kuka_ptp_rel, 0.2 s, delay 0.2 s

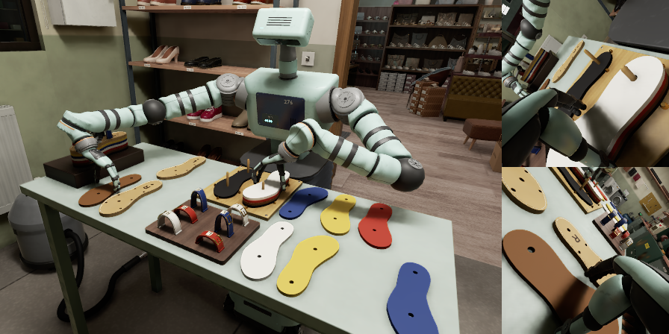R joints 66 55 -30 48 139 -115 -53, 601 -366 24, 4 1 -100, -1 100 1, 80, tips 13 -7 104, 18 86 105, 3 86 105. L joints 51 56 -37 136 103 -85 10, 362 85 46, 8 -1 -100, 2 100 -1, 80, tips 13 7 104, 18 -85 105, 3 -85 105. Torso joints 171. Base. Camera 1151 446 473, -81 -44 -40, -49 87 3

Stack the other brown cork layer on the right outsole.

R: PTP_REL {A1 0.16, A2 -0.52, A3 0.01, A4 -1.12, A5 -0.12, A6 -0.30, A7 -0.87}
R: GRIP(80.0)
L: PTP_REL {A1 0.70, A2 0.30, A3 0.13, A4 0.17, A5 0.70, A6 -0.09, A7 0.47}
L: GRIP(79.4)
